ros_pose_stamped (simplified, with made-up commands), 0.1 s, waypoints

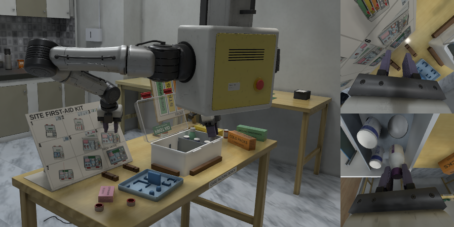R 313 -234 121, -22 -14 -97, 56 -83 0, 24. L 423 232 179, 28 -19 -94, -57 -82 0, 30. Base. Camera -896 827 588, 81 -54 -23, -55 -83 3
right_pose: {position: {x: 0.3127, y: -0.2336, z: 0.1208}, orientation: {x: 0.948, y: 0.289, z: -0.127, w: 0.037}}
right_gripper: {position: 0.0243}
left_pose: {position: {x: 0.4230, y: 0.2316, z: 0.1792}, orientation: {x: 0.939, y: -0.296, z: 0.165, w: 0.051}}
left_gripper: {position: 0.0302}
base: {forward: 0.0000, left: 0.0000, turn_left: 0.000}

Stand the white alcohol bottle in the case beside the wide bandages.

right_pose: {position: {x: 0.3128, y: -0.2335, z: 0.1210}, orientation: {x: 0.950, y: 0.284, z: -0.126, w: 0.038}}
right_gripper: {position: 0.0310}
left_pose: {position: {x: 0.4227, y: 0.2306, z: 0.1796}, orientation: {x: 0.939, y: -0.296, z: 0.165, w: 0.051}}
base: {forward: 0.0004, left: 0.0002, turn_left: -0.001}
